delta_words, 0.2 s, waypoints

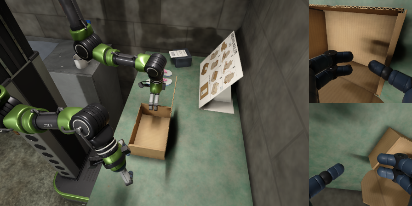R -90 611 264, 23 96 18, -37 -9 93, 50, tips 0 -34 130, 12 33 132, -12 33 132. L -2 696 584, -8 90 -44, 16 44 88, 23, tips 0 21 129, 12 -19 131, -12 -19 130. Base. Camera 804, 0 75 66, 100 0 0

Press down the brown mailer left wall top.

R down 1 near 4 tipnear 1 open 1t500500500i500500500m500500500 L right 2 down 16 away 11 tipaway 0 open 1t500500500i500500500m500500500 B500500500
